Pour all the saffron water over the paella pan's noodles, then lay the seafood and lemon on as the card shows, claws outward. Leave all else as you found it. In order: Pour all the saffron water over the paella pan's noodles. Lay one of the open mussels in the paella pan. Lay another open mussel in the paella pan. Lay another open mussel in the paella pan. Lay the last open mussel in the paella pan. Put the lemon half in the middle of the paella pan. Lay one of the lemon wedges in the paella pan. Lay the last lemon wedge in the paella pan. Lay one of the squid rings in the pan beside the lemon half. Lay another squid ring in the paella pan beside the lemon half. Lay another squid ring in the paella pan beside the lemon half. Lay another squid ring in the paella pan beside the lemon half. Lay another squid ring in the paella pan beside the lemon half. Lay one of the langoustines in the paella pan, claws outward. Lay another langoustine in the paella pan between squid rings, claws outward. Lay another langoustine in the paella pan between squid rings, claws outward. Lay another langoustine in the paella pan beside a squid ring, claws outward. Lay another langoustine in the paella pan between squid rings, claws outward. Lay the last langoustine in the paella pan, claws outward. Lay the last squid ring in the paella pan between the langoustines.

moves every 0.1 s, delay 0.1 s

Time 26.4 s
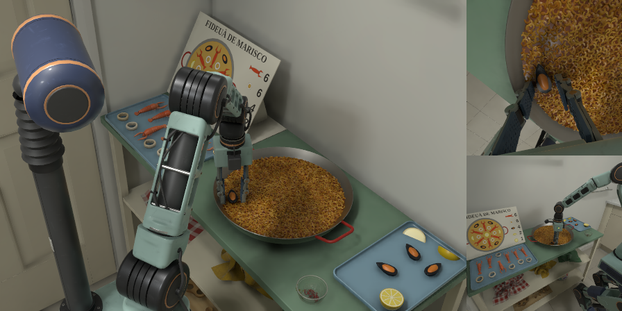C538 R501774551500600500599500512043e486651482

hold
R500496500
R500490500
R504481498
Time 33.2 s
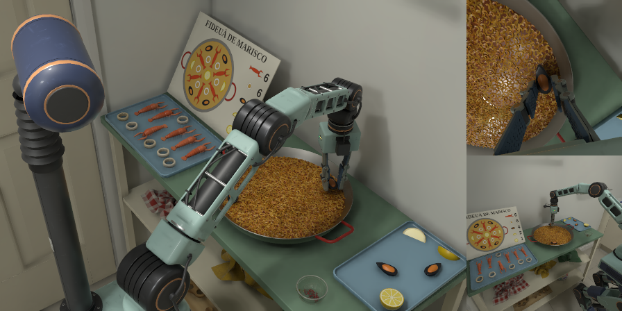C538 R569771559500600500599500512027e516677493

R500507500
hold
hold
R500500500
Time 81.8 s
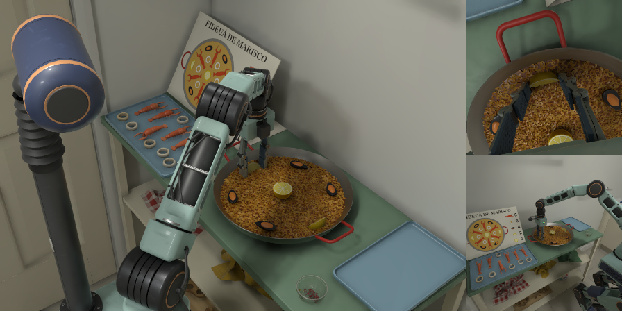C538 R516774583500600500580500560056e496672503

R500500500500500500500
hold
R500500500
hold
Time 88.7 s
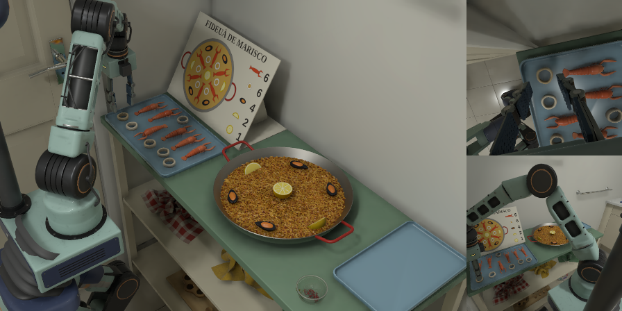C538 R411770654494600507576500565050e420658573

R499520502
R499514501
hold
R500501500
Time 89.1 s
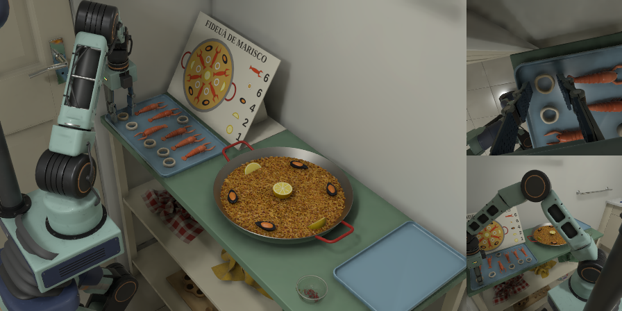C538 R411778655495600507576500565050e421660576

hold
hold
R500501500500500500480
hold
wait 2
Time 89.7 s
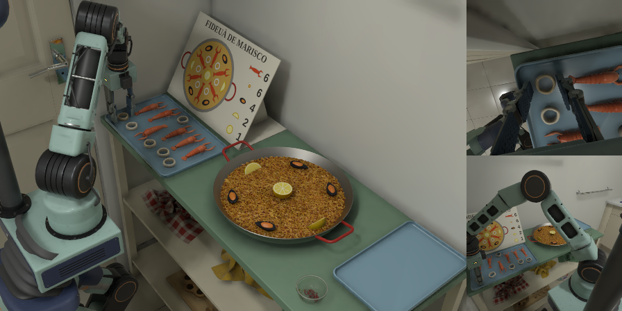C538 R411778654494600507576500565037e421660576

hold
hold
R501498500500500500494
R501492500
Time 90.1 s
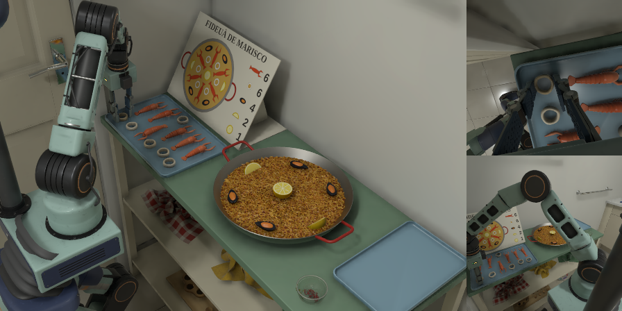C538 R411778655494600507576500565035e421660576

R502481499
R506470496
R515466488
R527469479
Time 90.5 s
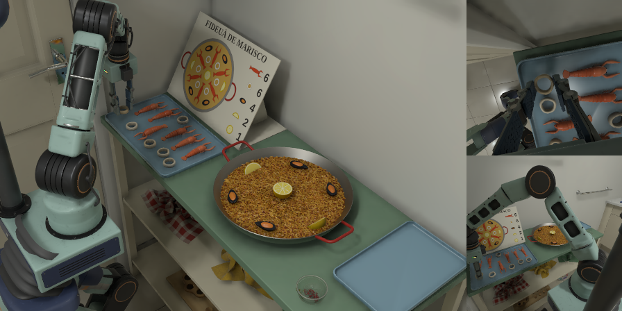C538 R414766652495600507576499565035e421655570

R536475473
R541483470
R543490468
R545495467
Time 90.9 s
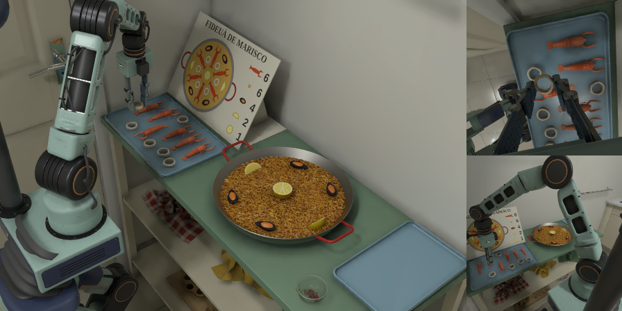C538 R429759641494600507576500565035e424649560

R544498468
R544500468
R544500467
R544500467
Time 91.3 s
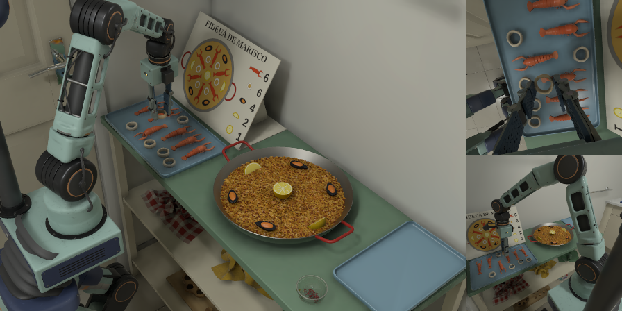C538 R451758626494600507576500565035e428645548

R545500467
R544500468499500499500
R543500468
R544500467
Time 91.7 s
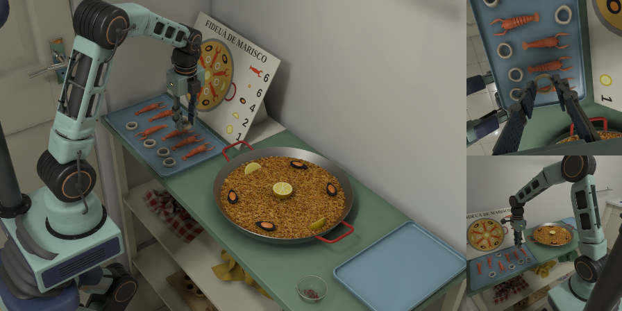C538 R470757612494600507576500565035e432645542

R545500467
R545501467
R544500468
R544500467
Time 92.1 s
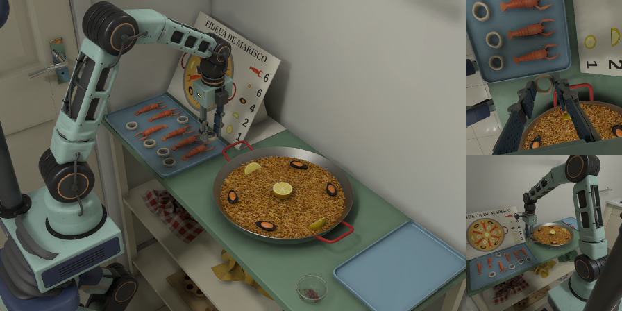C538 R489758598494600507576500565035e438646538

R545501467
R544503467
R543506467
R542509469
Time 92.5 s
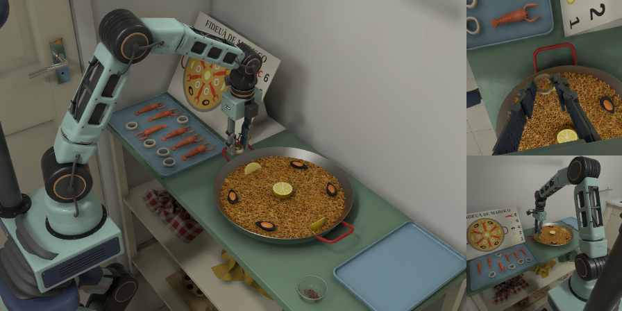C538 R509759583494600507576500565035e447650535

R538514472
R531519477
R521522485
R510524493
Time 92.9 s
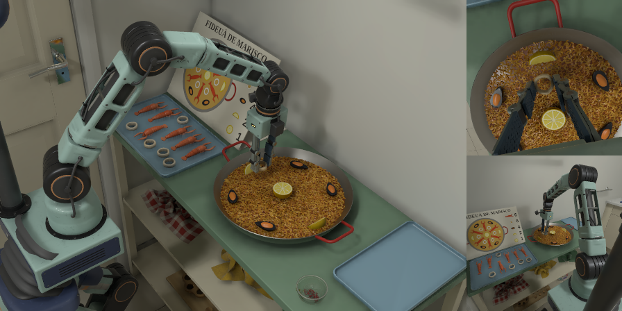C538 R522767573493600507576501565035e457656533

R503521498
R500515500
R500509500
hold
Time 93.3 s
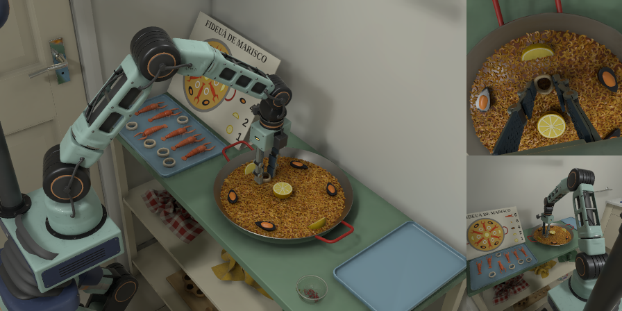C538 R523774573494600507576500565035e460658534

hold
R500501500500500500518
hold
hold
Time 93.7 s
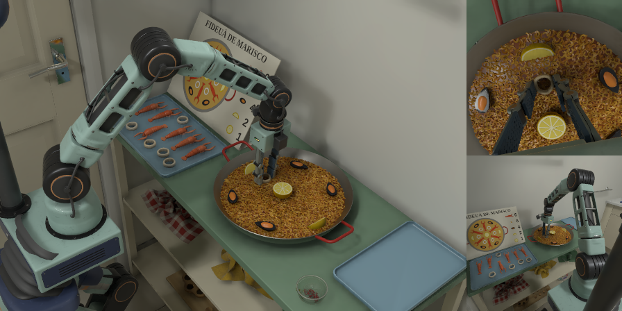C538 R523774573494600507576500565043e460658534

hold
R499499500
R500494500
R499487501
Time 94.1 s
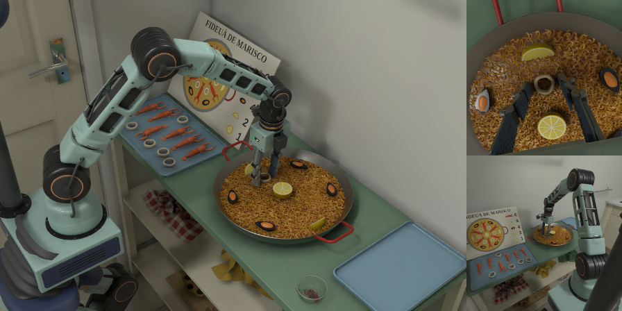C538 R523773573494600507576500565053e460658534

R495478504
R488472508
R476474516
R466480523499501500500
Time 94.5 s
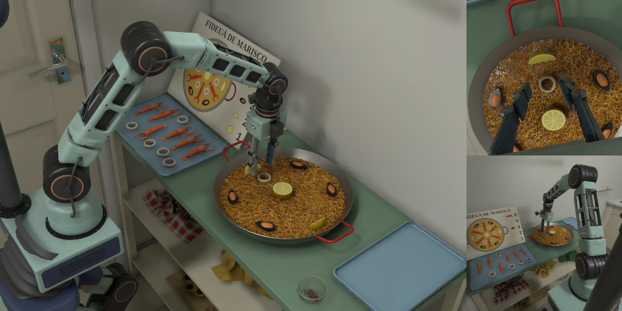C538 R518762577494600507576500565053e453653534

R460486528499501499500
R457491530
R457495529499501500500
R457497529
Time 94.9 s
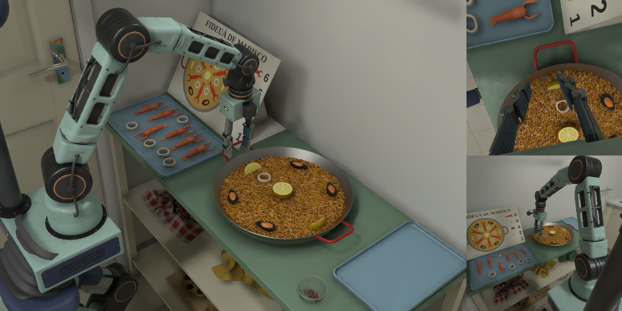C538 R500758589496600505577499564053e441647536

R456499530499501500500
R456500530499501500500
R457500530499501500500
R457500529
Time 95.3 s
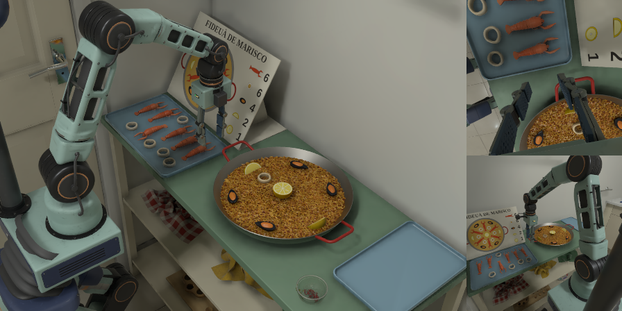C538 R483758600497600504578500563053e435645539

R456500529500501500500
R457500529499501500500
R456500530499501500500
R456500530
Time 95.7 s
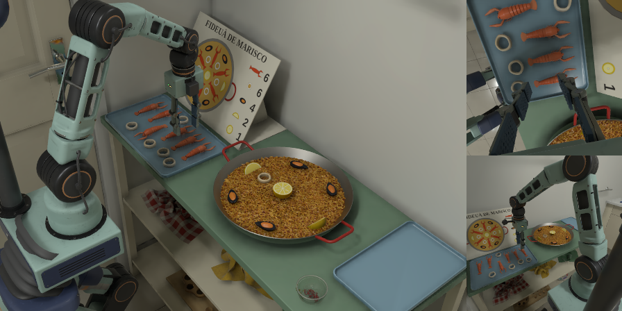C538 R464758613498600503579500562053e429644542

R457500529500501500500
R457501529499501500500
R457502530499501500500
R457503530500501500500
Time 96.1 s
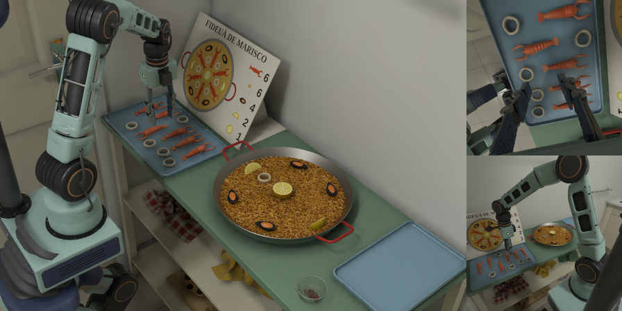C538 R445758625499600501580500560053e426645549

R457505529500501499500
R458509528
R465513524500501500500
R472516519e493510521
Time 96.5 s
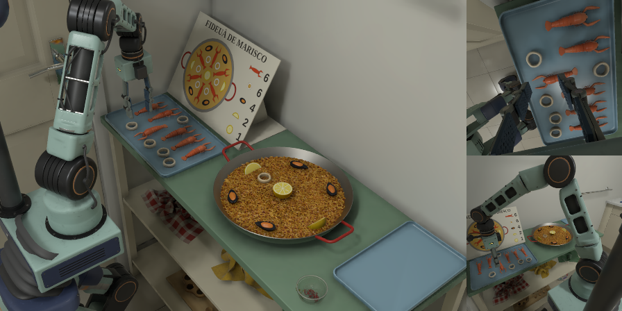C538 R425762638500600500581500559053e422650561

R483516512e494508516
R493513505
R498507502
hold
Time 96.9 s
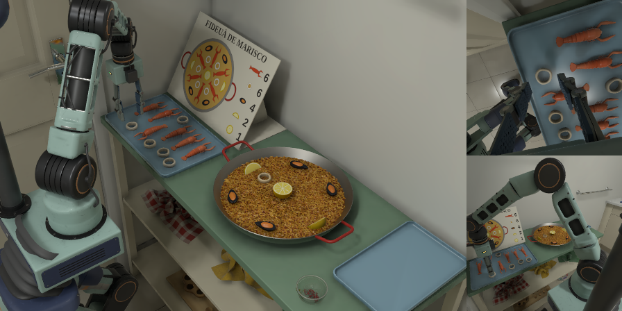C538 R420767642500600500581500559053e420652565

R500500500
hold
R500501499
R500506500
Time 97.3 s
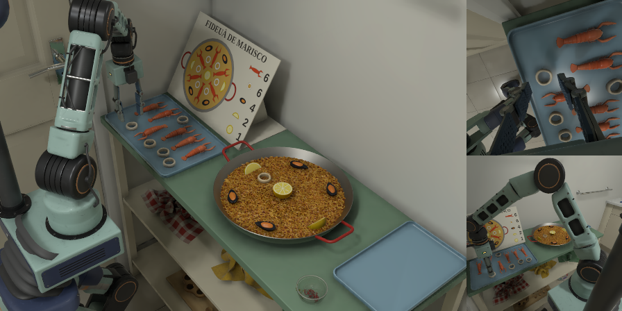C538 R420767642500600500581500559053e421652566

R501512500
R501519501
R501522500
R500520500
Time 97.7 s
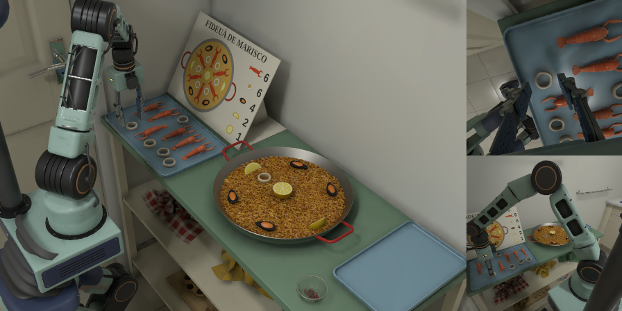C538 R420774642500600500581500559053e421654568

R500513500500500500500
R500507500
hold
hold
R500502500500500500477
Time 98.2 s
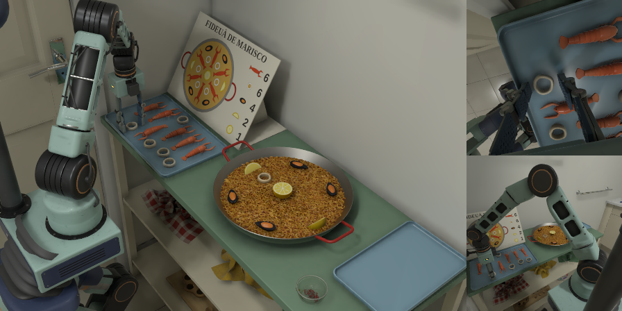C538 R420778642500600500581500559053e422656571

hold
hold
hold
hold
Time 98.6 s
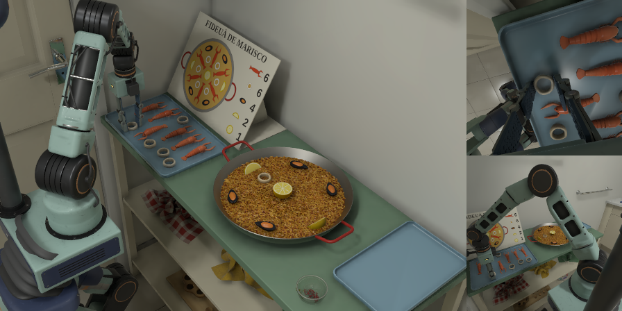C538 R420778642500600500581500559037e422656571

hold
R501498500500500500492
R501492500
R503481499
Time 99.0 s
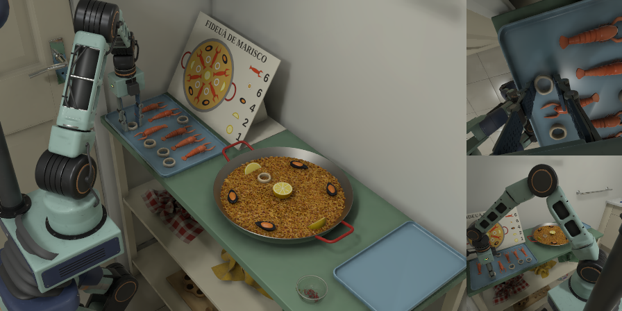C538 R420777642500600500581501559036e422655570

R507470496
R516466490500500500500
R529468484
R540475479
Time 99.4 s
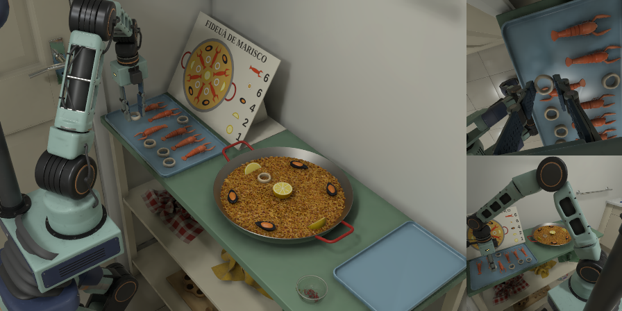C538 R425765639500600501581500559036e422651564

R545483475
R548490474
R548494474
R549498473499500499500
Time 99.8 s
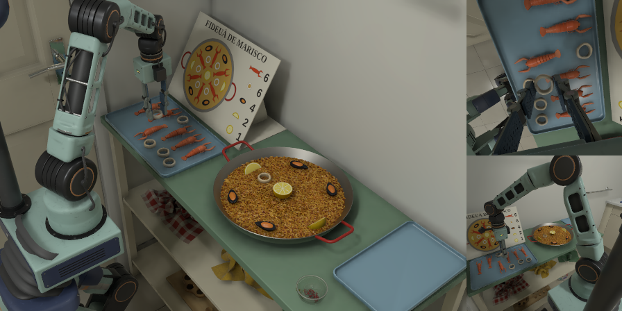C538 R448758627499600500581501559036e427646552

R549499473
R549500473
R549500474
R549500474
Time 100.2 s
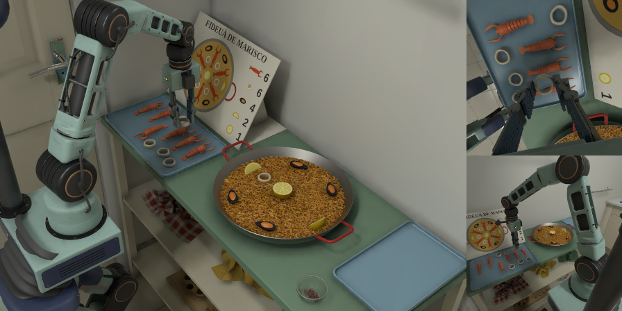C538 R469757616499600500581500559036e432646547

R549501473
R549500473
R549500473
R548500474
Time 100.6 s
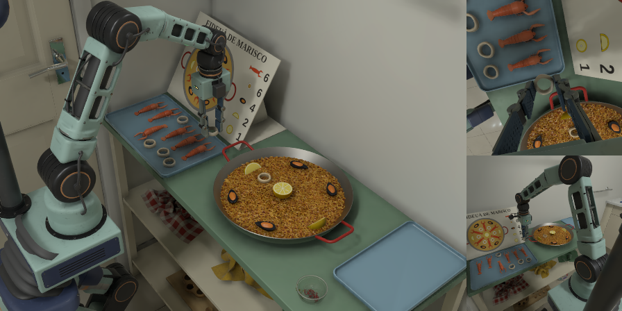C538 R490757604499600500581501559036e439648544

R549500473
R549500473
R549500473
R549502473
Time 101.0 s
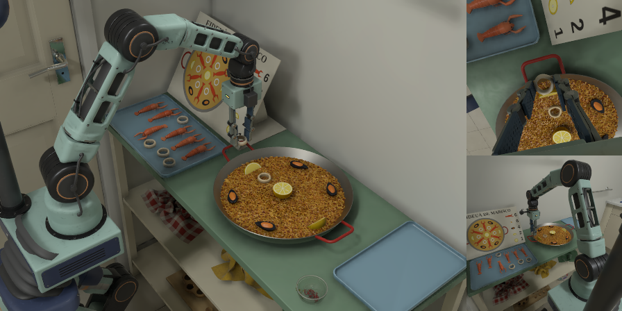C538 R512757593499600500581501559036e449653542

R549503473
R548506474
R546509475
R541514477
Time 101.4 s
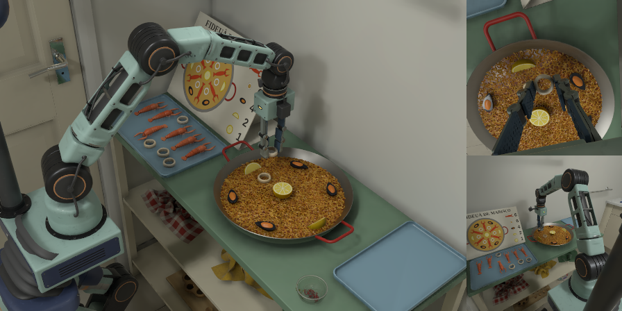C538 R533760582499600500581501559036e461661540

R535520481
R523524488
R511525495
R503521499
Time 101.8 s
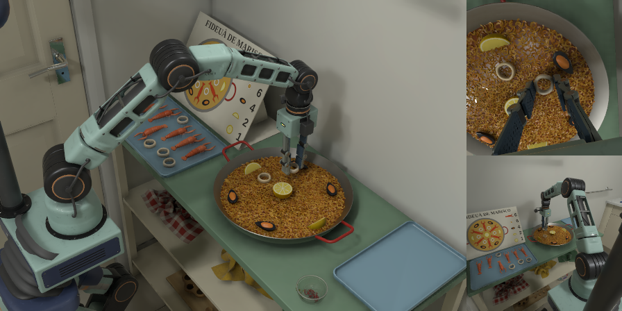C538 R543770576499600500581501559036e470669539

R500515500
R500509500
hold
hold
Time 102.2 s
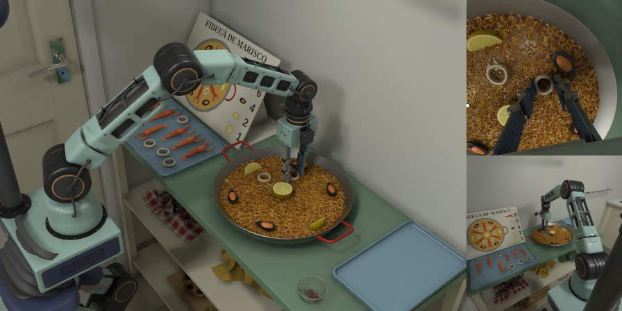C538 R544774576500600500581500559036e471670540

hold
hold
hold
hold
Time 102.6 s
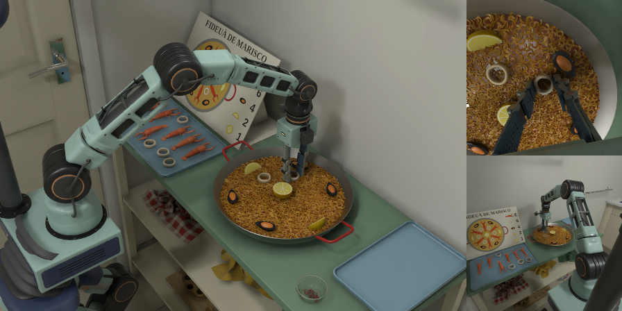C538 R544774576500600500581500559036e471670540

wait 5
R500501500500500500515
hold
hold
hold
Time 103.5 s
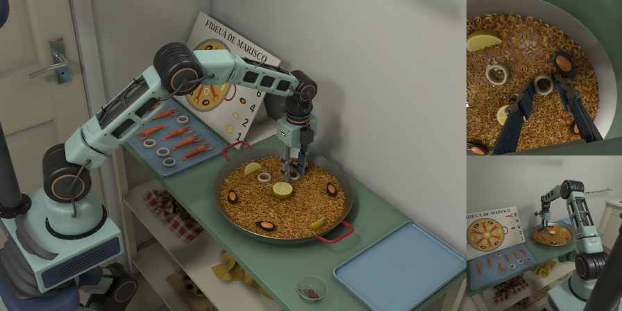C538 R544774576500600500581500559051e471670540

R500500500
R500496500
R500490500
R496480502
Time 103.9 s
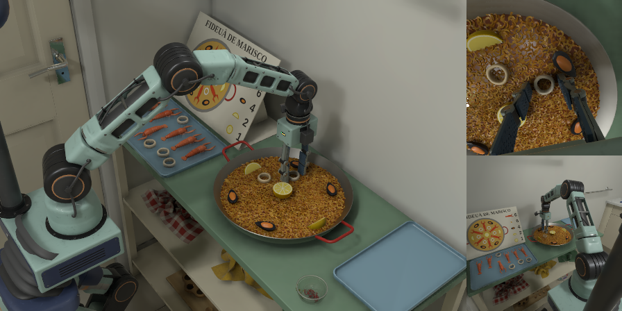C538 R543774576499600500581501559051e471670540

R489472504
R476472510500501500500
R464476515500502500500
R455483519500502500500
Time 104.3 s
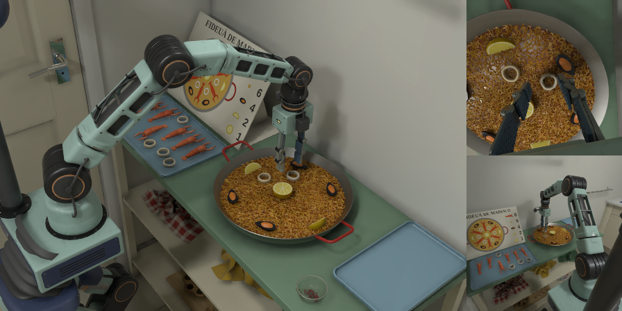C538 R536762579500600500581500558051e461661539

R451489519500502500500
R451495519500503501500
R451497520500503501500
R451499520500502501500
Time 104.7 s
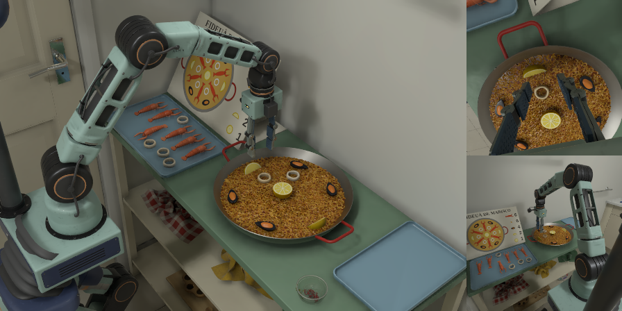C538 R515758587501600501584499555051e448651540

R451499520500502501500
R451500520499503501500
R450500520499503501500
R450500520500503501500
